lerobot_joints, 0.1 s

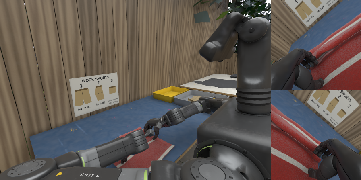R joints 77 45 -85 131 22 -88 86, 472 -125 23, 23 0 -97, 97 -1 23, 42, tips 15 21 124, 21 78 125, 4 77 125, -13 77 122, -27 80 109. L joints 92 42 -102 132 26 -86 98, 464 112 22, 23 0 -97, -97 0 -23, 43, tips 15 -19 123, 21 -77 125, 4 -77 125, -13 -78 121, -28 -80 109. Torso joints 198. Base. Camera 15 406 491, 71 -65 -26, -68 -73 -3
{"right_j1.pos": 76.9, "right_j2.pos": 44.8, "right_j3.pos": -84.8, "right_j4.pos": 131.1, "right_j5.pos": 22.2, "right_j6.pos": -88.0, "right_j7.pos": 85.6, "right_grip.pos": 43, "right_thumb_x.pos": 15.3, "right_thumb_y.pos": 20.8, "right_thumb_z.pos": 124.3, "right_index_x.pos": 21.0, "right_index_y.pos": 77.6, "right_index_z.pos": 125.4, "right_middle_x.pos": 4.1, "right_middle_y.pos": 77.3, "right_middle_z.pos": 125.2, "right_ring_x.pos": -12.7, "right_ring_y.pos": 77.4, "right_ring_z.pos": 121.5, "right_little_x.pos": -27.5, "right_little_y.pos": 79.8, "right_little_z.pos": 109.4, "left_j1.pos": 91.9, "left_j2.pos": 41.6, "left_j3.pos": -101.5, "left_j4.pos": 131.7, "left_j5.pos": 25.7, "left_j6.pos": -85.7, "left_j7.pos": 97.5, "left_grip.pos": 45, "left_thumb_x.pos": 14.7, "left_thumb_y.pos": -19.2, "left_thumb_z.pos": 123.5, "left_index_x.pos": 21.4, "left_index_y.pos": -77.1, "left_index_z.pos": 125.0, "left_middle_x.pos": 4.0, "left_middle_y.pos": -77.2, "left_middle_z.pos": 125.0, "left_ring_x.pos": -12.5, "left_ring_y.pos": -78.0, "left_ring_z.pos": 121.2, "left_little_x.pos": -28.0, "left_little_y.pos": -79.7, "left_little_z.pos": 109.1, "t1.pos": 197.7, "forward.pos": 0.0, "left.pos": 0.0, "turn_left.pos": 0.0}

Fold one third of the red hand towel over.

{"right_j1.pos": 76.1, "right_j2.pos": 44.9, "right_j3.pos": -85.2, "right_j4.pos": 132.7, "right_j5.pos": 21.3, "right_j6.pos": -89.2, "right_j7.pos": 86.4, "right_grip.pos": 53, "right_thumb_x.pos": 15.3, "right_thumb_y.pos": 10.8, "right_thumb_z.pos": 124.3, "right_index_x.pos": 21.0, "right_index_y.pos": 77.4, "right_index_z.pos": 125.4, "right_middle_x.pos": 4.3, "right_middle_y.pos": 76.8, "right_middle_z.pos": 125.0, "right_ring_x.pos": -12.7, "right_ring_y.pos": 77.6, "right_ring_z.pos": 121.6, "right_little_x.pos": -27.4, "right_little_y.pos": 80.0, "right_little_z.pos": 109.4, "left_j1.pos": 91.2, "left_j2.pos": 41.6, "left_j3.pos": -101.8, "left_j4.pos": 133.2, "left_j5.pos": 24.9, "left_j6.pos": -87.1, "left_j7.pos": 98.3, "left_grip.pos": 52, "left_thumb_x.pos": 14.7, "left_thumb_y.pos": -12.2, "left_thumb_z.pos": 124.5, "left_index_x.pos": 21.4, "left_index_y.pos": -77.1, "left_index_z.pos": 125.0, "left_middle_x.pos": 4.0, "left_middle_y.pos": -77.1, "left_middle_z.pos": 125.0, "left_ring_x.pos": -12.5, "left_ring_y.pos": -78.2, "left_ring_z.pos": 121.3, "left_little_x.pos": -28.0, "left_little_y.pos": -79.9, "left_little_z.pos": 109.1, "t1.pos": 197.3, "forward.pos": 0.1, "left.pos": 0.0, "turn_left.pos": 0.0}
